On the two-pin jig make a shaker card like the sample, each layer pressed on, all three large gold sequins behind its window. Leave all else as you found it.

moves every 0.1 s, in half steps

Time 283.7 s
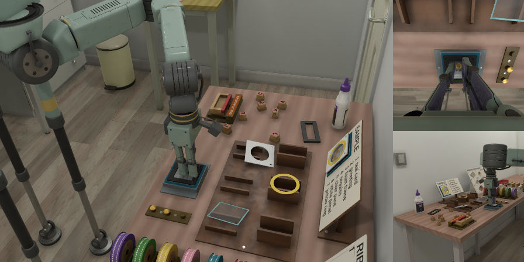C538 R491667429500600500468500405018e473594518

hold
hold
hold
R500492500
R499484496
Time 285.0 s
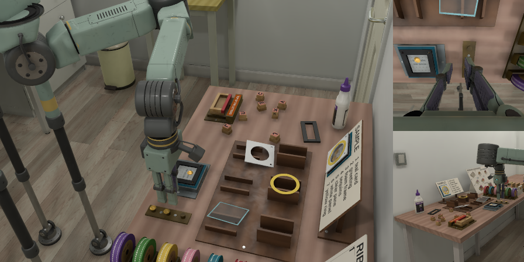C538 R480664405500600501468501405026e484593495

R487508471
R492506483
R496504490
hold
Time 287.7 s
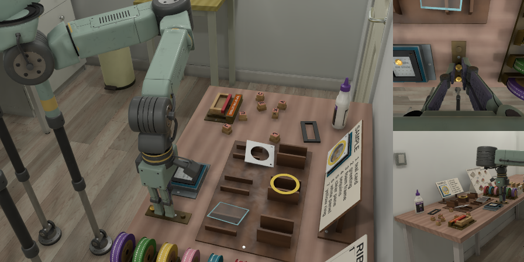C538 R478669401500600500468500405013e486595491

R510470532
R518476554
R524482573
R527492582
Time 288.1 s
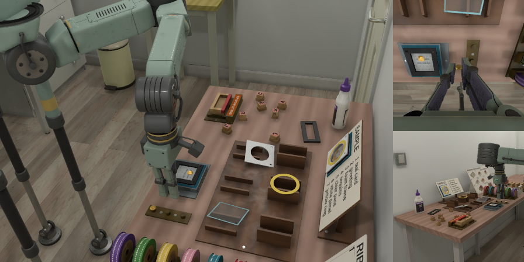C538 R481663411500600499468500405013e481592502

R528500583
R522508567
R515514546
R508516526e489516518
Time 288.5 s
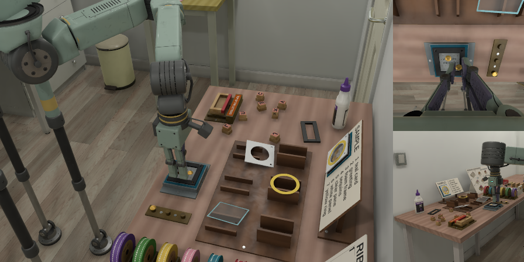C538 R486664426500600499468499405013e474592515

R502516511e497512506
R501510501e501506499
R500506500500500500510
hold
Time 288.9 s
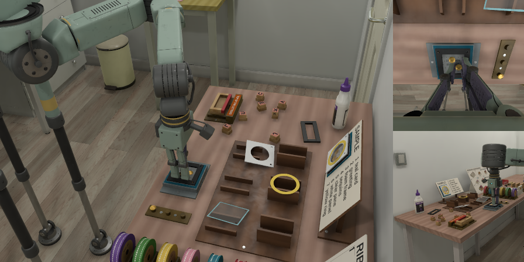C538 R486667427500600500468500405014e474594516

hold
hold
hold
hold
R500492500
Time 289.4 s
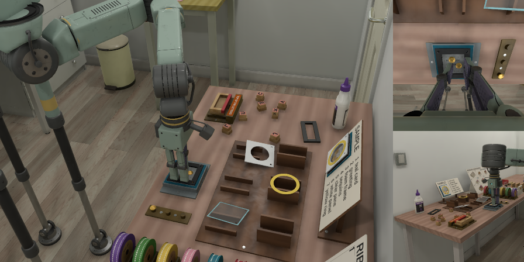C538 R486667427500600500468500405023e474594516

R499484496
R489482483
R476484465
R461492446
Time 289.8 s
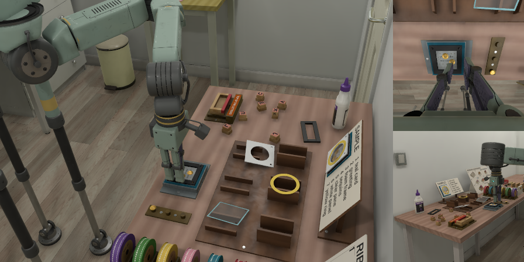C538 R483663422500600500468500405023e475592513

R452498433
R453502432
R457504439
R465506451
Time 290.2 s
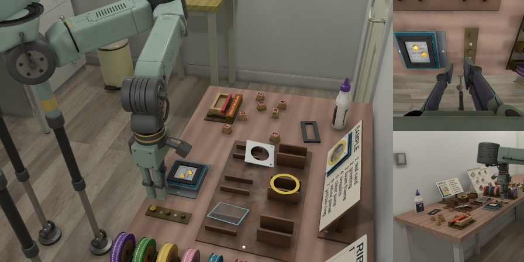C538 R473664408500600500468500405023e482591499

R474508464501500501500
R484508477
R489508485500500500500
hold
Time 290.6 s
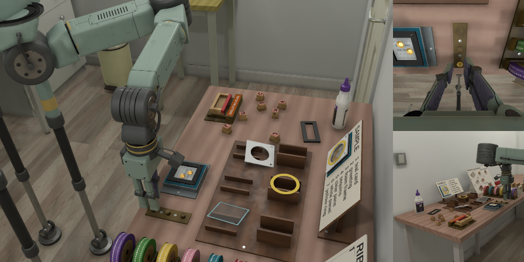C538 R470665404500600501468501405023e485592492

R497502497
hold
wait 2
R500508500
R499518499
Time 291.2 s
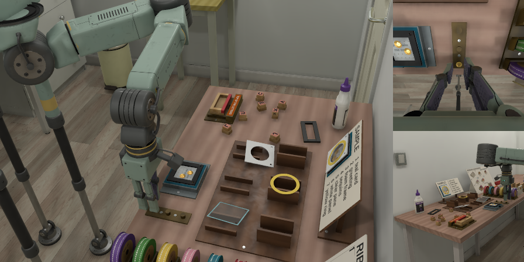C538 R470666404500600500468500405023e485592492

R499520499
R500516500
R500512500
R500508500
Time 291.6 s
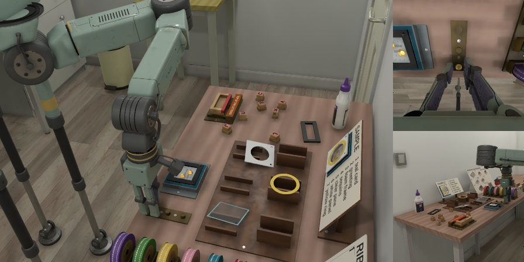C538 R470670404500600500468500405023e485594491

hold
hold
R500500500500500500489
hold
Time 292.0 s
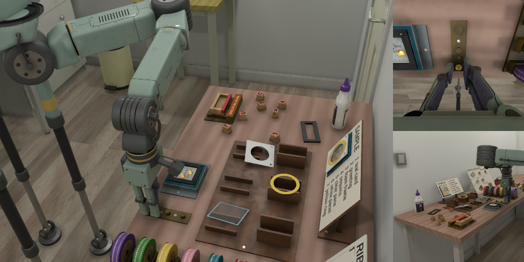C538 R470670404500600500468500405019e485594491

hold
hold
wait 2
R500490500
R503480503
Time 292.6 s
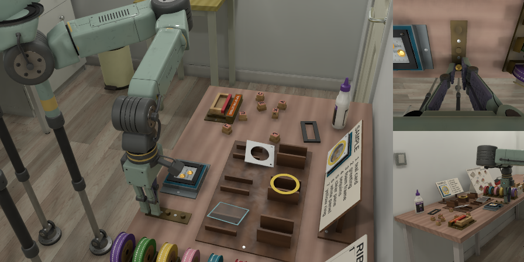C538 R470669404500600500468500405013e485594491

R511472517
R521472538
R537476561e472494573
R548484581e461500591
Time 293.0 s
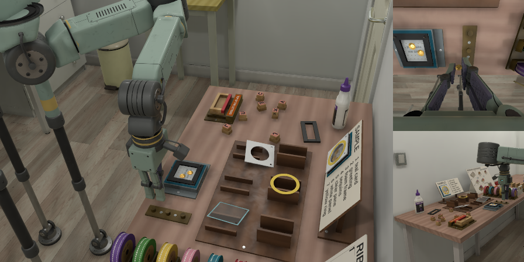C538 R474664411500600500468500405013e482591500

R552494588e456506593
R549500585e455502580
R541508571
R529512549
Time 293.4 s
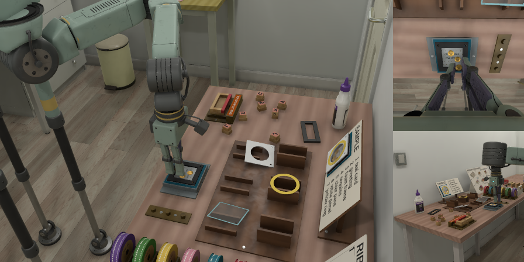C538 R484663429500600500468500405013e472592518

R516516526
R508516512
R503510503
R501506501500500500510
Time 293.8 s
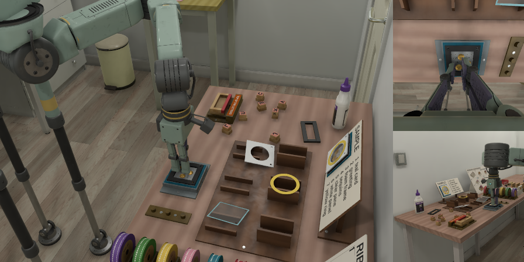C538 R487666432500600500468500405013e470594520

hold
hold
hold
hold
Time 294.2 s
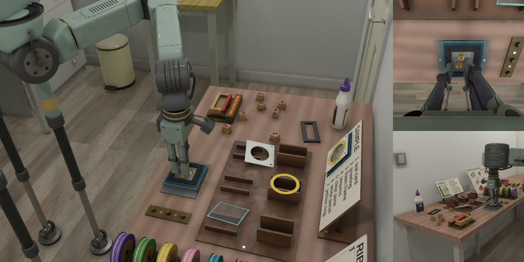C538 R487667432500600500468500405023e470594520

hold
R500496500
R501490499500498500540
R502484496499486501540
R506480492497472506540
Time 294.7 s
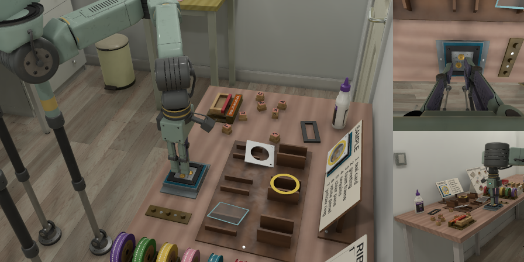C538 R487665432499600500471500404028e470593520

R515484481495466507540
R524488470494464508540
R528494463495464510537
R528494463497466508500
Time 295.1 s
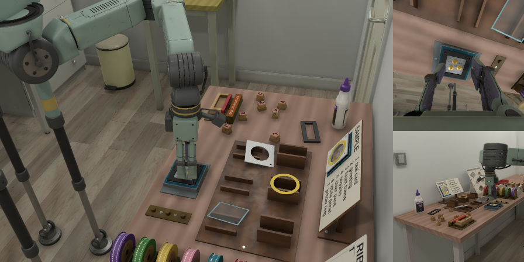C538 R491662426494600495497495400061e473593517

R528496463495466507500
R528498463495464507500
R530500464495464507500
R528500463495466507500
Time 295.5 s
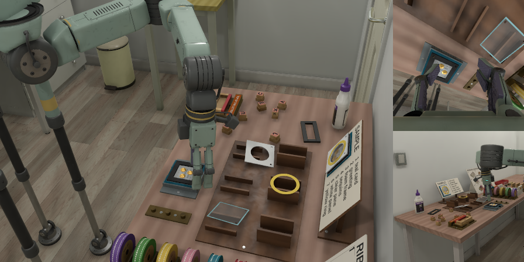C538 R497662419490599491523493403080e477594511

R528500463495466507500
R530500464495464507500
R530500464495464507500
R528500463494464505500
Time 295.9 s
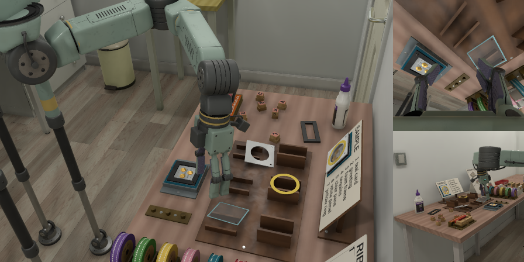C538 R503662411488598485547492412080e480596505

R528502463494466505500
R530504464495466507500e511516479
R527504467495466507500
R524506470495466507500
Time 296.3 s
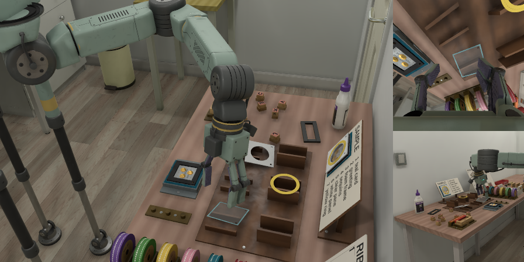C538 R509662404487597479566493425080e483598500

R519504477495464507500
R515504481494464508500
R509504486495466507500
R506506492495468507500
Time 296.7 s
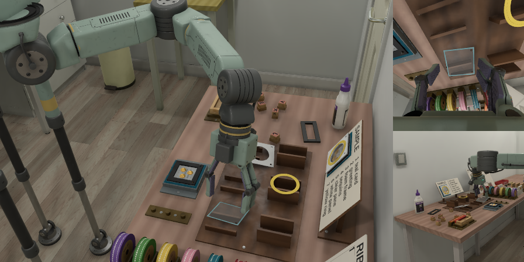C538 R513663399488595472585495448080e483600499

R501504499497480503500
hold
hold
R501500499500500500500
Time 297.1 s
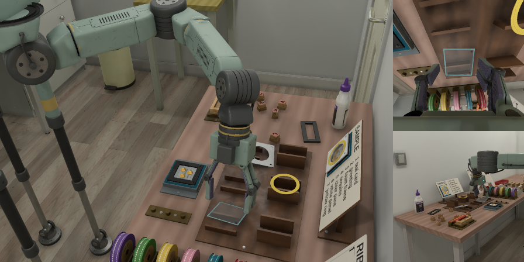C538 R513664399490595470589496456080e483600500

hold
R500500500
hold
hold
R500508500
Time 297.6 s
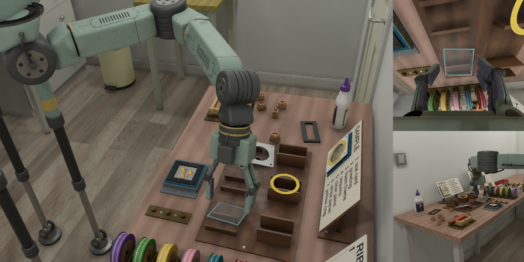C538 R513664399490595470590496456080e483600500

R500518500
R500522497499500501500
R499522493
R497518494
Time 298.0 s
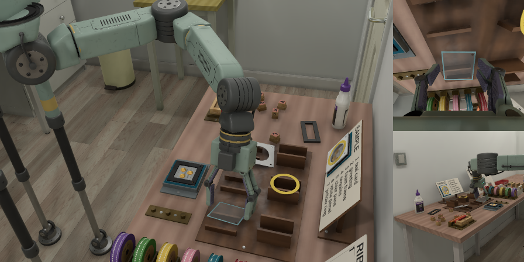C538 R513668398489594469590496456080e483602500

R497512497
R499506499
R500504497
hold
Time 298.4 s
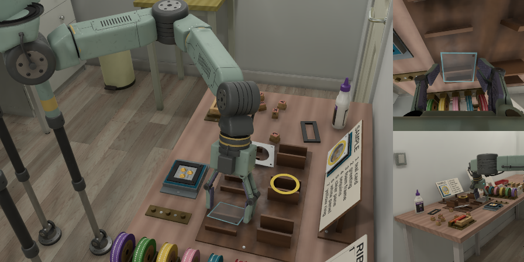C538 R513670398489595469590496456080e483603499

hold
R500500500500500500491
hold
hold
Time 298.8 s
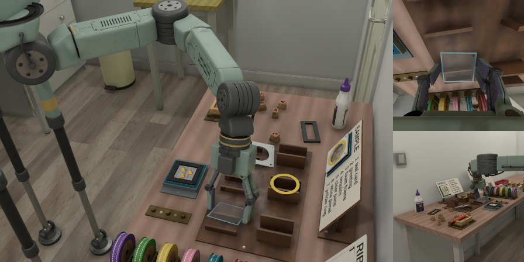C538 R513670398489595469590496456072e483603499

hold
hold
hold
hold
R499490501
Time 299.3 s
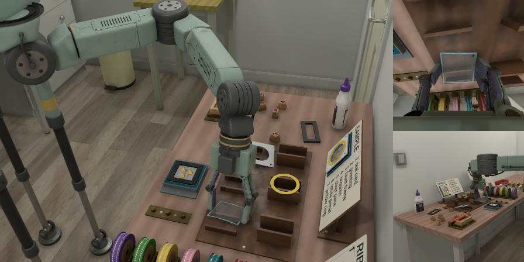C538 R513670398489595469590496456071e483603499

R499478501
R494464508
R485456519501500499500
R464462547509496497500
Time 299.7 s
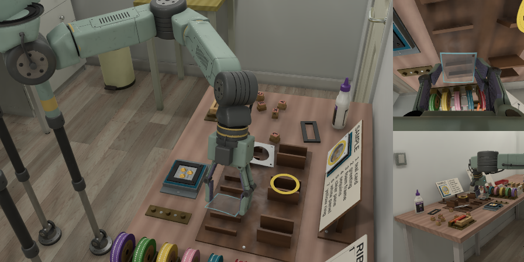C538 R512664399489595469589496456071e482599501

R445476570513494496500e468464560
R438492583516494496500
R436502587519494496500
R439508581519492496500
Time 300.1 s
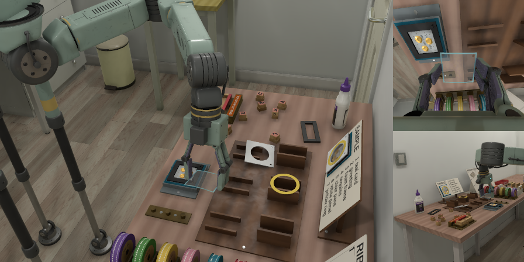C538 R499660415494598479591497459071e475591514

R445512573519492496500
R455516558519492496500
R469516540519494496500
R481516526519494496500
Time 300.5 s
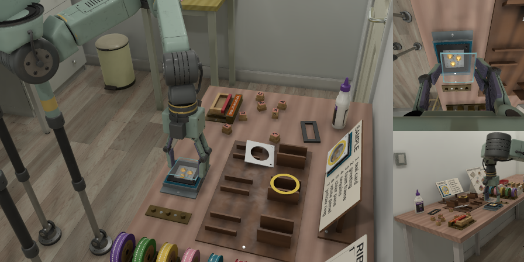C538 R490663427498599490593498464071e469584519

R491514514517492498500
R497510506511494498500
R499506501
hold
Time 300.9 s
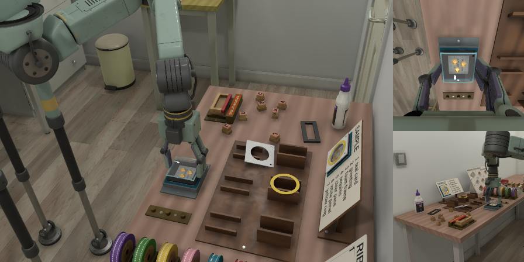C538 R488665430500600500595500468071e471582516

hold
hold
R501502501
R501506501
R501510501
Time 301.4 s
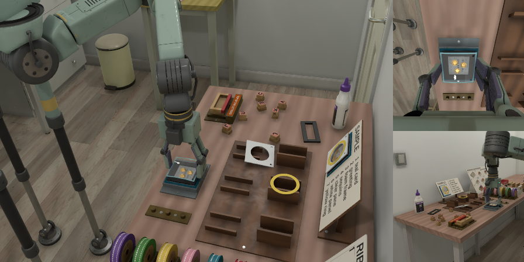C538 R488666430500600500595500468071e471582516

R500510500
R500508500
R500504500500500500505
R500502500
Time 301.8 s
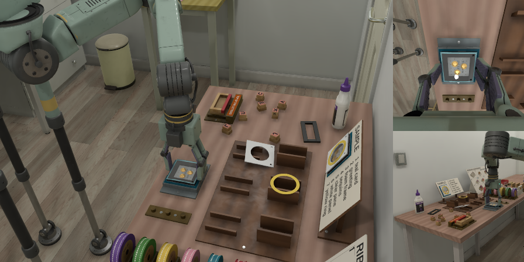C538 R488668430500600500595500468072e471583516

hold
hold
hold
R500496500
R500492500
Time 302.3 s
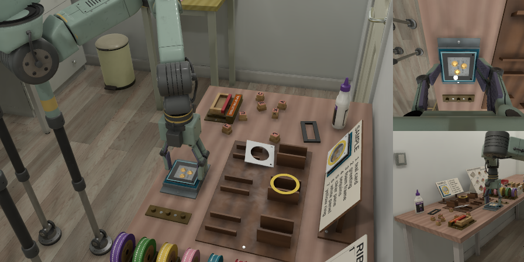C538 R488667430500600500595500468077e471583516

hold
hold
hold
R500500500500500500475
hold
